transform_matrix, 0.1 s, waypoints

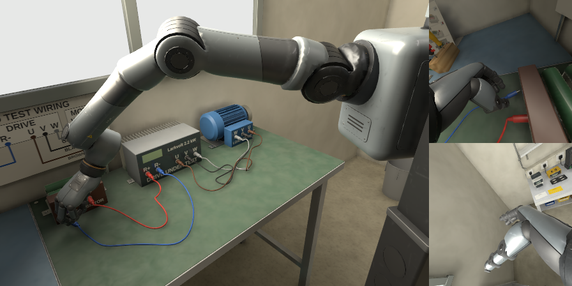R 450 -306 566, 76 52 -39, 42 -85 -32, 96, tips 17 -13 122, 29 106 123, 6 107 125, -18 107 121. L 182 829 54, 24 16 -96, 77 -63 9, 26, tips 17 -26 124, 25 -68 125, 6 -68 125, -13 -40 67. Base. Camera -474 518 566, 88 -11 -46, -14 -99 -3
right matrix: 0.496 0.422 0.759 0.450 -0.075 -0.850 0.521 -0.306 0.865 -0.316 -0.390 0.566; gripper: 0.096; thumb: 0.017 -0.013 0.122; index: 0.029 0.106 0.123; middle: 0.006 0.107 0.125; ring: -0.018 0.107 0.121
left matrix: 0.588 0.773 0.238 0.182 0.761 -0.628 0.162 0.829 0.274 0.086 -0.958 0.054; gripper: 0.026; thumb: 0.017 -0.026 0.124; index: 0.025 -0.068 0.125; middle: 0.006 -0.068 0.125; ring: -0.013 -0.040 0.067
base: 0.000 0.000 0.000

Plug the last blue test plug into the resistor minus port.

left matrix: 0.547 0.771 0.325 0.174 0.758 -0.622 0.198 0.831 0.355 0.138 -0.925 0.054; gripper: 0.027; ring: -0.013 -0.040 0.066
